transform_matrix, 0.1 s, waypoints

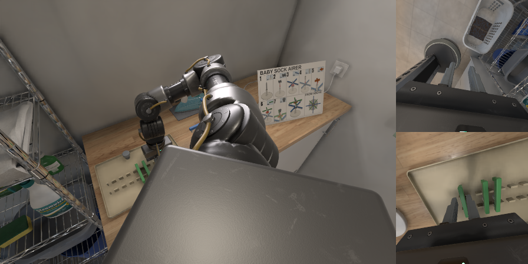R 347 -464 977, 0 0 -100, 67 75 0, 21. L 372 189 1024, 0 0 -100, 87 -50 0, 32. Head -74 46. Camera 72 -78 1625, 19 -67 -72, -96 -28 0
right matrix: -0.745 0.667 0.004 0.347 0.667 0.745 0.000 -0.464 -0.003 0.003 -1.000 0.977; gripper: 0.021
left matrix: 0.498 0.867 -0.002 0.372 0.867 -0.498 0.001 0.189 0.000 -0.003 -1.000 1.024; gripper: 0.032
head: -1.291 0.801

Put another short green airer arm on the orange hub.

right matrix: -0.745 0.667 0.004 0.348 0.667 0.745 0.000 -0.464 -0.003 0.003 -1.000 0.969
left matrix: 0.495 0.869 -0.002 0.371 0.869 -0.495 0.001 0.189 0.000 -0.003 -1.000 1.024
head: -1.276 0.802
